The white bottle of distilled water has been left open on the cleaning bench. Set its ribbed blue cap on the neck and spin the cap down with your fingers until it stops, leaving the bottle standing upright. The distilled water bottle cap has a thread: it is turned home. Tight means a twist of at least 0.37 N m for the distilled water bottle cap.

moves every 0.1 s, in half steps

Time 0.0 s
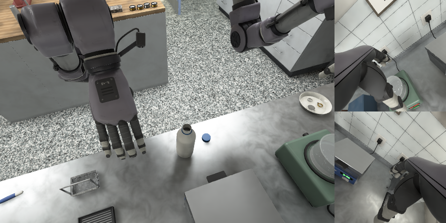C555 R477591301500600500531500405096t515488623i526605624m505606625r484606622l460602603e425598363 L599585321500600500469500595096t515512623i526395624m505394625r484394622l460398603e565593392

hold
B497498500
B490494498
B480489497
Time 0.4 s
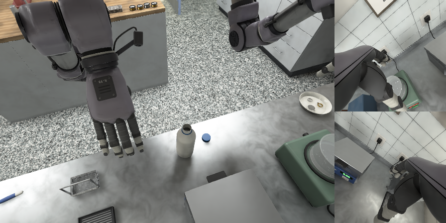C555 R476590302500600500531500405096t515488623i526605624m505606625r484606622l460602603e423598364 L598584321500600500470500595096t515512623i526395624m505394625r484394622l460398603e564593393

B470483495
B461478494
B453474492
B448471491
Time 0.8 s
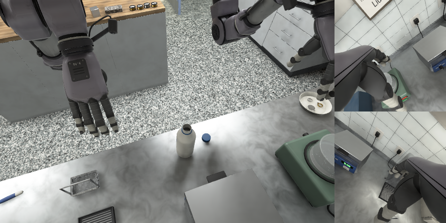C555 R458590317500600500529500404096t515488623i526605624m505606625r484606622l460602603e409598377 L581585333500600500472500596096t515512623i526395624m505394625r484394622l460398603e550593404

B443468491
B440466491
B439466490
B442468490
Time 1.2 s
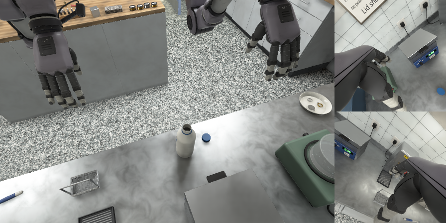C555 R437591335500600500527500404096t515488623i526605624m505606625r484606622l460602603e387598398 L560585349500600500474500597096t515512623i526395624m505394625r484394622l460398603e529593421

B444469491
B449472492
B455475493
B463479494
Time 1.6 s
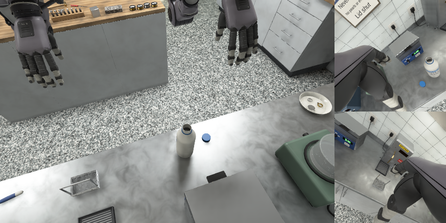C555 R414591355500600500524500403096t515488623i526605624m505606625r484606622l460602603e368598418 L538585365500600500476500597096t515512623i526395624m505394625r484394622l460398603e510593438

B471483495
B481489496
B491495498
hold
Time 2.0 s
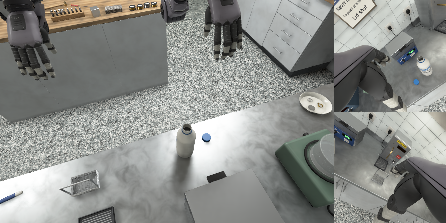C555 R408591361500600500523500403096t515488623i526605624m505606625r484606622l460602603e361598426 L531585370500600500477500597096t515512623i526395624m505394625r484394622l460398603e503594444

hold
hold
hold
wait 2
Lr501516501l501505502
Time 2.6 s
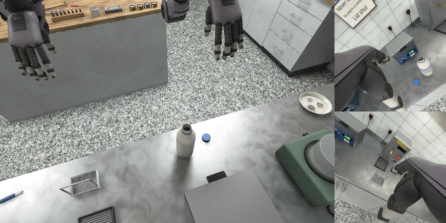C555 R408591361500600500523500403096t515488623i526605624m505606625r484606622l460602603e361598426 L531585370500600500477500597096t515512623i526395624m505394625r484394622l460398603e503593444

Lr504544492l506528506
Lr505562465l512557491
Lr503549448l511558462
Lr501523457l506534453
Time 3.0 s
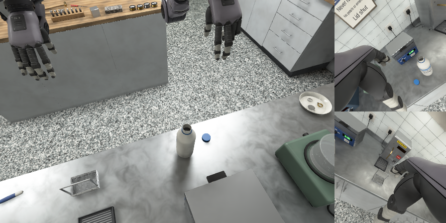C555 R408591361500600500523500403096t515488623i526605624m505606625r484606622l460602603e361598426 L531585370500600500477500597096t515512623i526395624m505394625r489460581l473461583e503593444

Ll501509468
Lr500501493l500499487
Lr500499495l500500495
hold
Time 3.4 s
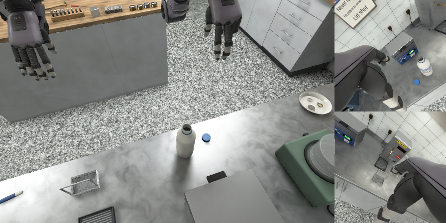C555 R408591361500600500523500403096t515488623i526605624m505606625r484606622l460602603e361598426 L531585370500600500477500597096t515512623i526395624m505394625r489460567l473463560e503593444

Rr501484501l501495502 Lr500499498
Rr504456492l506472506
Rr505438465l512443491
Rr503451447l511442462
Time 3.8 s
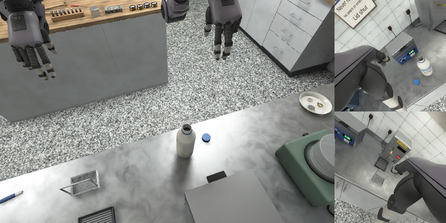C555 R408591361500600500523500403096t515488623i526605624m505606625r489550602l470558604e361598426 L531585370500600500477500597096t515512623i526395624m505394625r489460566l473463559e503593444

Rl506466453
Rr500496479l501491468
Rr500499494l500501487
R502500498t500501500i500499500m500499500r500501496l500500495 Lt500499500i500501500m500501500
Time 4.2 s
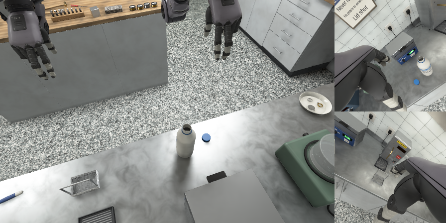C555 R408591361500600500523500403096t515488623i526605624m505606625r489539569l473537563e361598426 L531585370500600500477500597096t515512623i526395624m505394625r489460566l473463559e503593444

R522504476500500490500 L502506489500496500500t500496501i500504501m500504500
R549508450502498477500t500511503i500495502m500494501r500501497l500500498 L506512477500490502500t500493501i499507501m500508500
R568508434503498471500t500502501i500499501m500498500r500500499 L509518468500486502500t500490501i499509501m500510500
R576506433503500469500 L509520468500486502500t500489501i499510500m500511500
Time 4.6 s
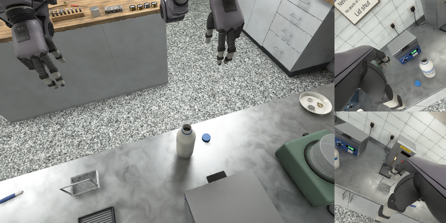C555 R419592351515599503524499403095t515493625i526603625m505602626r489540566l473537559e367597423 L533587365499600500470499595085t515503624i525404626m505403625r489460566l473463559e502593443

R579508437503500469500 L509522468500486502500t500489500i499510500m500511500
R578508441501500469500l500500501 L509520468498488502500t500489500i499510500m500511500
R582506444501500469500 L507522468498486502500t500489500i499510500m500511500
R585504450503500469500t500499500 L507522470500486500500t500491500i500504500m500505500r500500499
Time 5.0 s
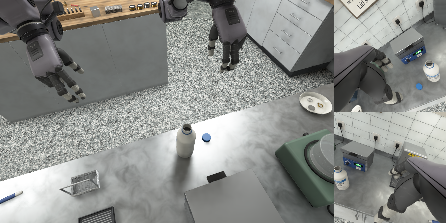C555 R434593340533594505524497403096t515491624i525601626m505604625r489540566l473537560e379595419 L534591359497600500462499593062t515492624i524415626m505415625r489460566l473463559e500591440

R588504453503500469500 L507522468500488498500t500501500i500499500m500501500r500501500
R588502457503502471500 L505522469500488498500t499500500i500501500m500501500r500500501
R593502463505502471500 L505526469500488500500t500494500i500504500m500504500r500500501
R594502466505502471500 L505526469500488500500t501477497i499512499m500511498r500499498l500500498
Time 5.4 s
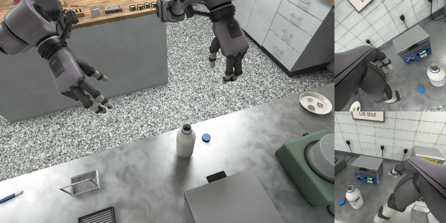C555 R456593331554584509523496403096t515490624i525601626m505604625r489540566l473537560e390592415 L536597352497600500453498588052t515486625i524418626m505419625r489460567l473463559e498589437

R595500472506502473500 L503524471500490498500t501500500i500500499m500501500r500500499l500500501
R596498478506502475500 L501524471499490496500t500504500i500500499m500499500l500500501
R597498484506502475500 L499526470499490496500t499512501i500495500m500495501r500500501l500500501
R597498488508502474500 L499526472499492496500
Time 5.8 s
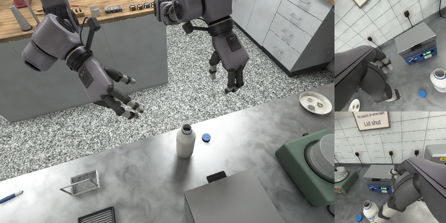C555 R477593327568572513522498402096t515490624i525601626m505604625r489540566l473537560e401587412 L536602346499600501447499585052t515486624i524419625m505420625r489460566l473463560e496587435

R598498494508504476500 L499518482500494498500
R597498500509504478500 Lt500501500m500499500
R569498503506502485500
hold
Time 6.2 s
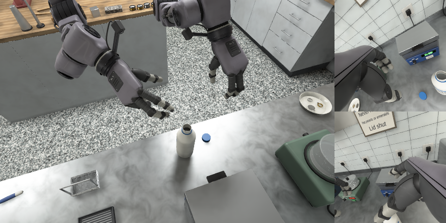C555 R494592327577562516520500402096t515490624i525601626m505604625r489540566l473537560e411581411 L536604344500600500445500584054t515488625i524419625m505419625r489460566l473463560e495586434

hold
R500500500
hold
hold
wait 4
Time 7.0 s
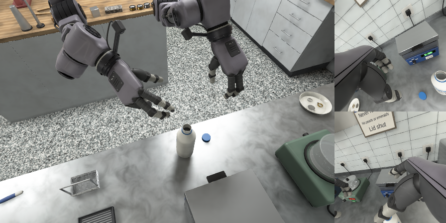C555 R494592327577562516520500402096t515490624i525601626m505604625r489540566l473537560e411581411 L536604344500600500445500584054t515488625i524419625m505419625r489460566l473463560e495587434

R500506500e500506500 L500506500e500508500
R500516500e500516500 L500516500e500516500
R500526500e500526500 L500526500e500526500
R500532500e500534500 L500532500e500534500
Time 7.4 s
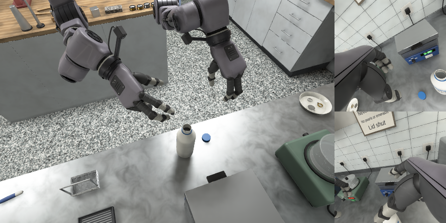C555 R494595327577562516520500402096t515490624i525601626m505604625r489540566l473537560e411584411 L536607344500600500445500584054t515488625i524419625m505419625r489460566l473463560e495589434

R500540500e500542500 L500540500e500542500
R500548500e500546500 L500550500e500546502
R500558500e498548502 L500558500e499550504
R500556500e498548502 L500554500e499548504
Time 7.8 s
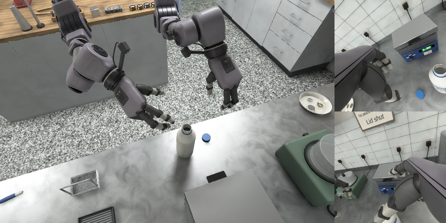C555 R494607327577562516520500402096t515490624i525601626m505604625r489540566l473537560e411593411 L536619344500600500445500584054t515488625i524419625m505419625r489460566l473463560e495599434

R500546500e500544502 L500546500e500546502
R502540498e500542500 L500540498e500542500
R502542498e500544500 L500542500e500544500
R500544500e500546502 L500544500e500546500
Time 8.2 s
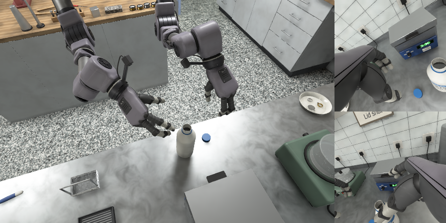C555 R494616327577562516520500402096t515490624i525601626m505604625r489540566l473537560e411602411 L536628344500600500445500584054t515488625i524419625m505419625r489460566l473463560e495608434

R500546500e500548502 L500546500e500548502
R500548500e500548502 L500546500e500546502
R500546500e500546502 L500546500e500546502
R500546500e500546502 L500546500e500546502
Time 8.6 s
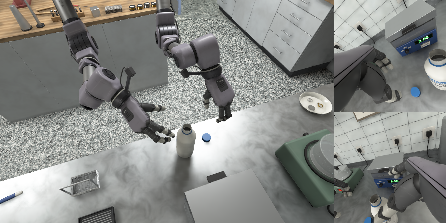C555 R494625327577562516520500402096t515490624i525601626m505604625r489540566l473537560e411612411 L536636344500600500445500584054t515488625i524419625m505419625r489460566l473463560e495618434

R500548500e500546502 L500548500e500546502
R500546500e500546502 L500546500e500546500
R500542500e500546502 L500544500e500546500
R500542500e500546500 L500542500e500546500
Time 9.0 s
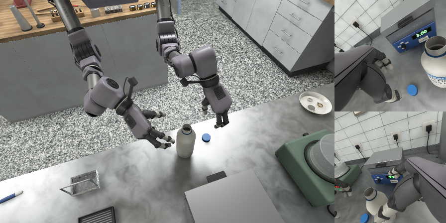C555 R494634327577562516520500402096t515490624i525601626m505604625r489540566l473537560e411622411 L536646344500600500445500584054t515488625i524419625m505419625r489460566l473463560e495627434

R500546500e500546502 L500546500e500546502
R500546500e500544502 L500546500e500544502
R500544500e500544502 L500544500e500544500
R500544500e500546500 L500544500e500544500
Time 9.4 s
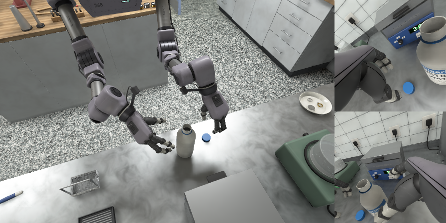C555 R494645327577562516520500402096t515490624i525601626m505604625r489540566l473537560e411631411 L536657344500600500445500584054t515488625i524419625m505419625r489460566l473463560e495637434

R500542500e500544500 L500542500e500544500
R500544500e500544500 L500544500e500544500
R500542500e500544500 L500542500e500544500
R500542500e500546500 L500542500e500544500
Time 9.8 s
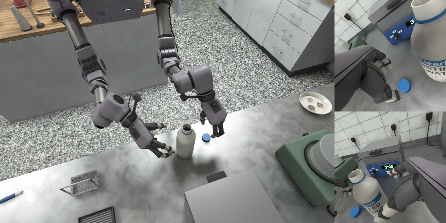C555 R494654327577562516520500402096t515490624i525601626m505604625r489540566l473537560e411640411 L536666344500600500445500584054t515488625i524419625m505419625r489460566l473463560e495646434

R500536500e500544500 L500536500e500542498
R500530500e500538500 L500530500e500538498
R500520500e500526500 L500520498e500526498
R500510500 L500510498
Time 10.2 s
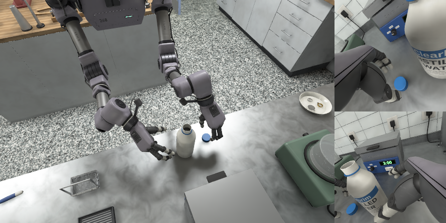C555 R494659327577562516520500402096t515490624i525601626m505604625r489540566l473537560e411648411 L536671344500600500445500584054t515488625i524419625m505419625r489460566l473463560e495654434

hold
hold
hold
hold
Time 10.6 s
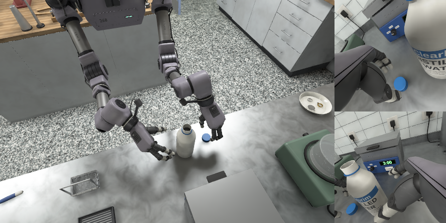C555 R494659327577562516520500402096t515490624i525601626m505604625r489540566l473537560e411648411 L536671344500600500445500584054t515488625i524419625m505419625r489460566l473463560e495654433

R504502499t500501500 L500506502t500499500
R523508504500500498500t500503501i500499500m500497500 L500522502t500498500i500501500m500501500
R546514509501500496500t500508502l500500499 L500540502t501492499i500504500m500504499r500500499l500500499
R557518513501500494500t500502500i500502499m500499500 L502544502t500499500i500501500m500501500r500501500l500499500
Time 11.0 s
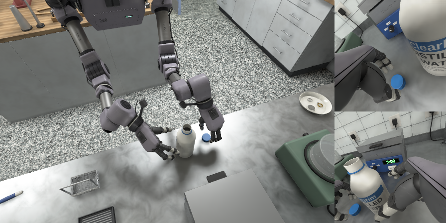C555 R499661328578561516520500402091t515494625i525598627m505601625r489540566l473537560e413647411 L536675344500600500445500584050t515485624i524420625m505420625r489460566l473463559e495655435

R555514511t500499500i500504499m500499500 L502538500498498500500t500491499i500505500m500504499r500500499l500500499
R544512509500502498500t500509502i500501500m500493501r500500499l500500499 L500528498t500501500i500501500m500500501r500500501l500500501
R538508508t500500499i500505499m500499500r500500501l500500501 L498522500t500497500i500504500m500504500
R527508506t500502499i500500499m500497500l500500501 L500510500500502500500t500497500i500504500m500504500
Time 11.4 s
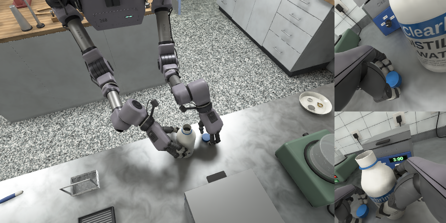C555 R509663330579559516519500402084t515500626i525599626m505597626r489540565l473537559e418644412 L536682344500600500444500583044t515481624i523423625m505422625r489460566l473462560e495657437

R519506505i500500499m500496499r500500501 L500504500m500505500
R511504502t500502499i500500499m500496500 Lt500497500i500504500m500504500
Rt500505500i501506498m500495500 Lt500497500i500504500m500504500
R500500500t500506500m500495500 Li500504500m500504500
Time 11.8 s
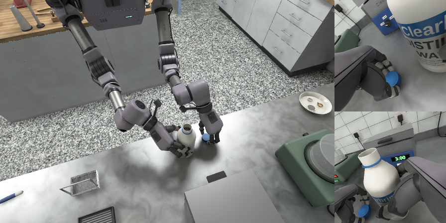C555 R511664331579559516519500402080t515501624i525597627m505593625r489540567l473537560e420643412 L536682344500600500445500584034t515477624i523428625m505428625r489460566l473462560e495657437

Rt500506500i501507498m500495500 Lt501487497i500506499m500506498r500500499l500500499
Rt500506500m500495500 Lt502472492i499513497m500512496r500500497l500500497
Rt500506500m500499500 L500492500500498500500t504464486i499517495m500516494
Rt500505500 L500462500500488500500t503469489i499516496m500514495r500500497
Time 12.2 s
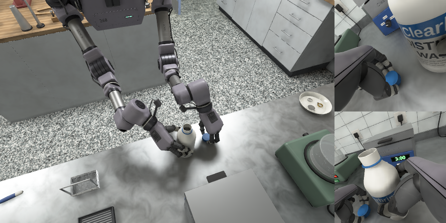C555 R511664331579559516519500402075t515506624i525601626m505590625r489540567l473537560e420643412 L536682344500600500445500583029t515474624i523429625m505430625r489460564l473462558e495657437

Rt500503501i500501500m500498500 L500430500500478500500t504472490m500515495r500500497l500500498
Rt501518499i500493502m500489499r500501498l500500498 L497414496500470500500t503476492i499515496m500514495l500500498
Rt502534494i499484503m500481497r500500497 L497418496502466500500t503480494i499512497m500511497r500500497l500500498
Rt503543489i499479503m500477495r500500497l500500497 L495420497502464500500t502484496i499509498m500509498r500500497l500500498
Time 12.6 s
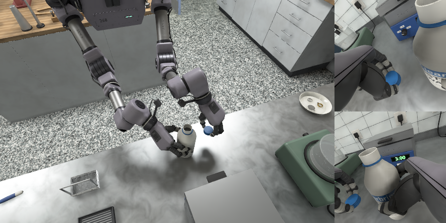C555 R511664331579559516519500402066t515511625i525594628m505590625r489540564l473537558e420643412 L536664344500600500427500569030t515474624i523429625m505430625r489460560l473462555e492651430

Ri499484502m500476495r500500497 L493422497500462500500t502487497i499508498m500507498l500499498
Rt503542488i499485500m500473494r500500497l500500498 L491424495500462498500t502490498i499506499m500506498r500499497l500499498
Rr500500497l500500498 L489422494502464498500t502491498i500505499m500505498l500499498
Rr500500497l500500498 L487424492502464500500t501491498m500504499l500499498
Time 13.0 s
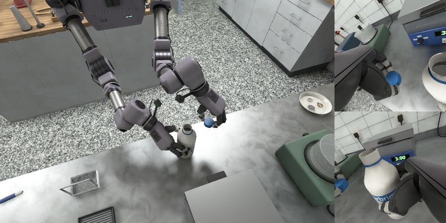C555 R511664331579559516519500402064t515511625i524590627m505590625r489540561l473537556e420643412 L534650343500600500413500550031t515476624i523429625m505430625r488459557l473461553e489642422

Ri500489501m500472494r500501497l500500498 L484422490500462500500t501490498r500499499
L478428487500464500500t501488498i499507499m500506499l500499499
R500500500t503542488i500489501r500501497l500501498 L469430483500464500500t501486497m500507498r500499499l500499499
L460442476502464500500r500499499
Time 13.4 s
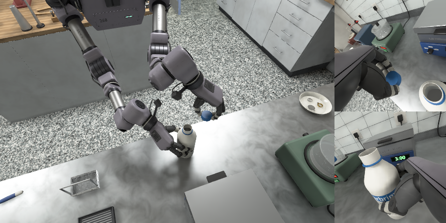C555 R511664331579559515519500402064t515511624i524591628m505590625r488541558l473538554e420643412 L530635341500600500403500525031t515476624i523429625m505430625r488458556l472460551e486628414

L449454472500464500500t501487497m500506498
Ri500488501r500501499l500501498 L440476467500462500500t501489497i500506498m500505498
L436500466500464500500t501491498i500505499
L442516469500468500500m500504499
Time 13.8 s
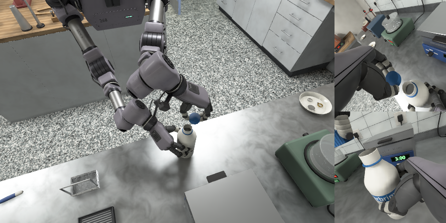C555 R511664331579559515519500402064t515511624i524591628m505590625r488542556l472539551e420643412 L516630333500600500400500495031t515476624i523430625m505430625r488457555l472460551e481611408

L453520475500474500500t501489498i500506499m500505499
L476516488500486502500t501486497i499507499m500506498
hold
Lt501487497
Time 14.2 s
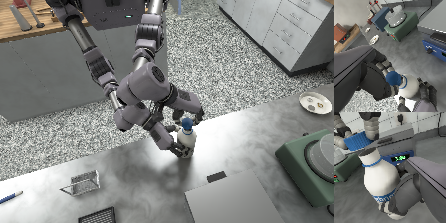C555 R511664331579559515519500402064t515512624i524591628m505590625r488542556l472539551e420643412 L512632331500600500401500486031t515475624i523430626m505430625r488457555l472460551e479601406

Lt502488497
Lt502489498i500506499
Lm500505499
L500500498t501490498
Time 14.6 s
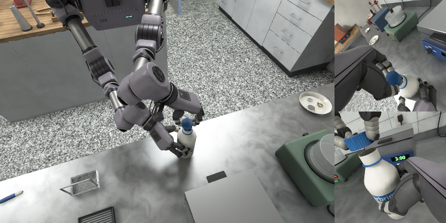C555 R511664331579559515519500402064t515512624i524591628m505590625r488542556l472539551e420643412 L512632331500600500401500486031t516476624i523429626m505430625r488457555l472460551e479601407

L502500498
Lt500491498i500505499m500504499
hold
Lt500492499
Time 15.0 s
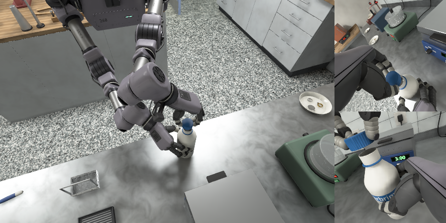C555 R511664331579559515519500402064t515512624i524591628m505590625r488542556l472539551e420643412 L512632331500600500401500486031t515476624i523429626m505430625r488457555l472460551e479600406

Ri500489501r500501500l500501500 Li500504499
L500506498
L501518496t501493498m500503499r500500501
L501524496i500503499l500500501
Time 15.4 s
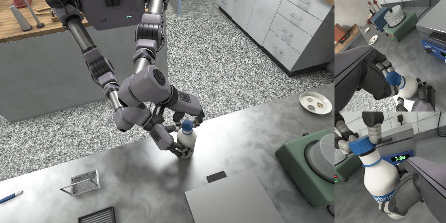C555 R511664331579559515519500402064t515512624i524591628m505590625r488543556l472540551e420643412 L512634330500600500401500486032t515476624i523429625m505430625r488457556l472460551e479600406

Ri500488501 L502522498t501494499m500502499r500500502
Ri500488501 L500516500t501492499i500504499m500504499r500501501
Ri500488501 L500512500t502487497i500506499m500506498
Ri500489501 L498508498498512500500t502483496i499508499m500508498
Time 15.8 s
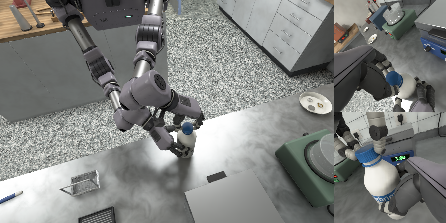C555 R511664331579559515519500402064t515512624i524591628m505590625r488543556l472540551e420643412 L512638330500600500401500487031t515475624i523429625m505430625r488458557l472460552e479602407

Ri500489501 L498504498500530500500t502484496r500499499
Ri500488501 L498502500500556500500t501486496i499509498l500500499
Ri500488501 L500502500500582500500t501487497i499508498m500507498
Ri500488501 L500504502500600500500t501489497i499507498m500506498
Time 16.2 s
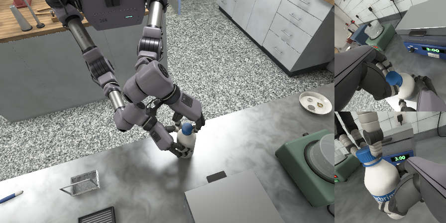C555 R511664330579559516519500402064t515512624i524591628m505590625r488543556l472540551e420643412 L512638330500600500403499523030t515476624i523430625m505430625r488457556l472460551e477618411

Ri500488501 L500504502500602500500t501489498
Ri500488501 L500502502500602500500i500506499
Ri500488501 L500502502500602500500t501486497i500507499
Ri500488501 L500502500500604500500t501485497
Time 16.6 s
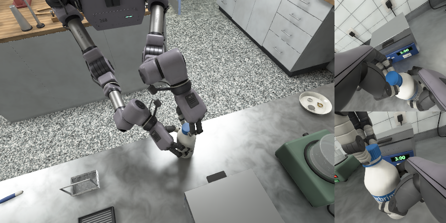C555 R511664331579559516519500402064t515512624i524591628m505590625r488543556l472540551e420643412 L512638330500600501451500587031t515476624i523430625m505431625r488457556l472460551e480631416

Ri500488501 L502502500498604500500
Ri500488501 L502502500500602502500t501486497
Ri500488501 L500502500500602502500t501487497i500506499
Ri500488501 L500502500500600502500t501489498m500505499
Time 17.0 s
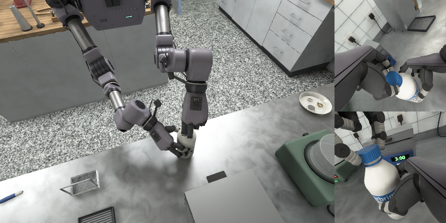C555 R511664330579559515519500402064t515512624i524591628m505590625r488543556l472540551e420643412 L512638330501600500522500597031t515476624i523430625m505431625r488457556l472460551e493632416

Ri500489501 L500502500500602502500i500505499
Ri500489501 L502502500500602502500t501490498m500504499
Ri501489501 L500502500500602502500t501490498i500504499m500503499
Ri501488501 L500502502500590502500t500495499i500502500m500501500
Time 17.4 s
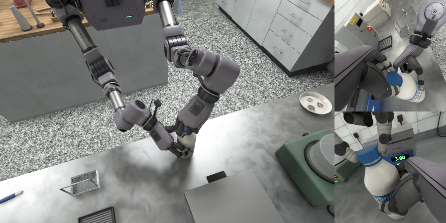C555 R511664331579559515519500402064t515512624i524591628m505590625r488543556l472540551e420643412 L512638330501600500582499557031t516477625i523430625m505431625r488457556l472460551e505618412

Ri501488501 L500502500500568502500t500499500i500499500m500499500
Ri501489501 L500502502500540502500t499500500
Ri501489501 L498502502500520500500t499500500i500499500m500499500
Ri501489500 Lt499500500i500499500m500499500
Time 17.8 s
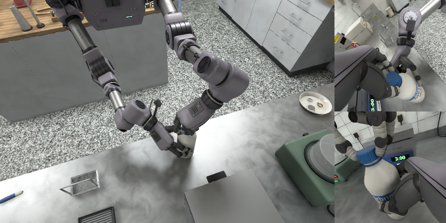C555 R511664331579559515519500402064t515512624i524591628m505590625r488543556l472540551e420643412 L512638330500600500594500534034t515479625i523429625m505430625r488457556l472460551e508601409

Ri501489500 L500500498500498500500t500501500i500498500m500498500
Ri501489501 L500500498500484500500t500505500i501495500m500495500r500500501l500500501
Ri501490501 L500500500500464500500t500506499i500495500m500494500r500502504l500501504
Ri501490501 L498504502500452500500r500501505
